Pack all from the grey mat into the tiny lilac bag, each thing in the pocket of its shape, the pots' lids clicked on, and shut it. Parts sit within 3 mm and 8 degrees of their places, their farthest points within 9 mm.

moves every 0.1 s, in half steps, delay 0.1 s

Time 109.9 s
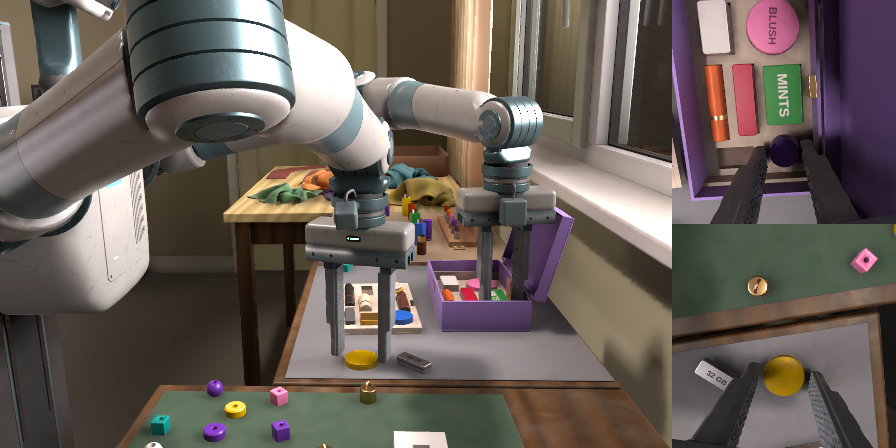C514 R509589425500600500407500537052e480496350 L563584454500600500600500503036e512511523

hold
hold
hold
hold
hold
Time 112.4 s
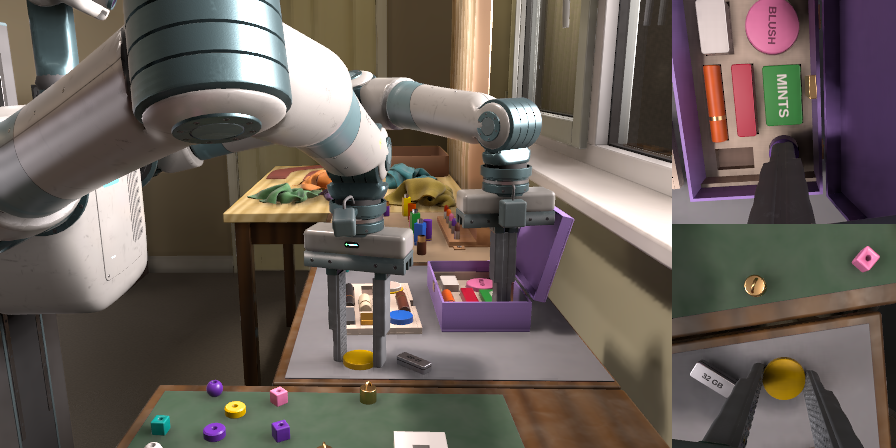C514 R509591425500600500407500537042e481497350 L563585454501600500600499503000e512512522

hold
hold
L497534503
L497520503
L497498503
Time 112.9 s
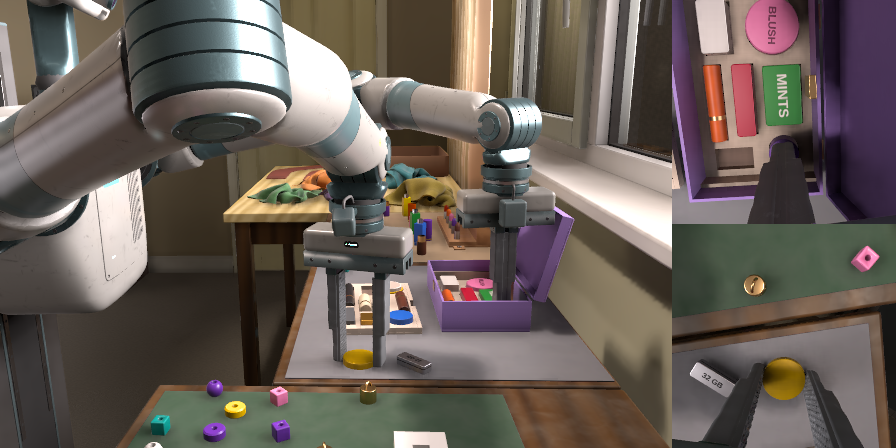C514 R509590425500600500407500537042e481497350 L563585454501600500600499503000e512512522

L497468503
L491452511500494500500
L482442522500482500500
L461458545500470500500e497460559
L445478567500462500510e496460589
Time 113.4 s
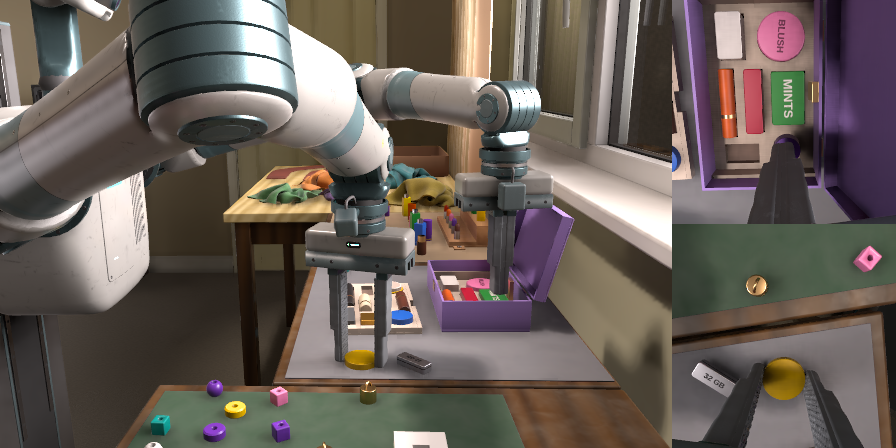C514 R509591425500600500407500537042e480497350 L562579456500600500600500509000e512508524

R501492510 L434492585498458501500e492460613
R505478524 L425498592498456501508e488468619
R511460549 L422500595499456502500e483472616
R517446578 L420500595501456502508
R524450599 L423498597501456502500
